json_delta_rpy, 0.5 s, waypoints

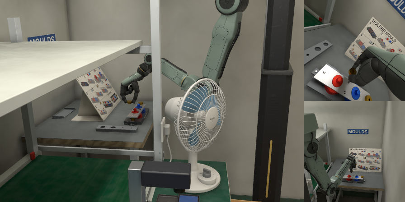R 621 -71 908, 3 0 -100, 98 20 3, 12, tips 19 34 149, 20 78 150, 8 54 76, -14 52 68. Base. Camera -59 1437 1371, 33 -90 -27, -94 -33 -3

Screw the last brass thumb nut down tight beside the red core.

{"arm": {"position": {"x": -38.5, "y": 59.1, "z": -4.2}, "rotation": {"roll": 0.6, "pitch": 0.5, "yaw": 31.6}, "grip": 0.00, "thumb": {"thumb_x": 1.4, "thumb_y": 15.3, "thumb_z": -3.9}, "index": {"index_x": 1.9, "index_y": -13.9, "index_z": -3.8}, "middle": {"middle_x": 0.0, "middle_y": -0.4, "middle_z": 0.7}, "ring": {"ring_x": 0.0, "ring_y": 0.1, "ring_z": 0.0}}, "base": {"forward": -0.1, "left": 0.0, "turn_left": 0.0}}
